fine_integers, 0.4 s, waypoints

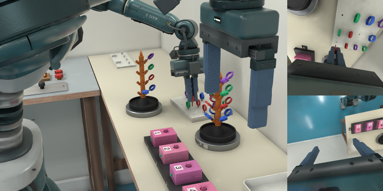R 315 -362 324, 0 0 -100, 0 100 0, 110. L 506 225 75, 0 -21 -98, 100 -3 1, 6. Base. Camera 88 -767 515, 24 90 -37, 96 -27 -5
31488,-36235,32392,-15,31415,5,11000,50611,22487,7460,21352,20795,-2154,575,0,0,0

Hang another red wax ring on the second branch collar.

31495,-36240,32391,-16,31415,5,11000,47453,23897,9828,26642,17870,-493,0,3,11,0
